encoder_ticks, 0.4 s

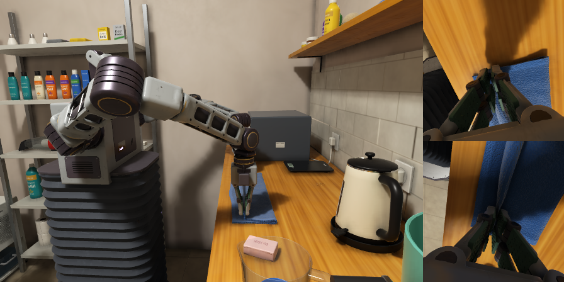R joints -57 144 44 97 -66 64 -45, 590 -214 42, 0 -1 -100, 100 -1 0, 6. L joints 100 45 -106 97 -84 80 -38, 588 194 43, 0 0 -100, 100 1 0, 6. Torso joints 325. Camera 565 -1004 434, -9 97 -21, 100 9 -3
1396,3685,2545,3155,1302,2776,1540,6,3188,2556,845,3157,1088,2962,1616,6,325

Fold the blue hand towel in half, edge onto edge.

1396,3685,2545,3155,1303,2776,1540,47,3187,2556,845,3156,1089,2962,1615,46,325
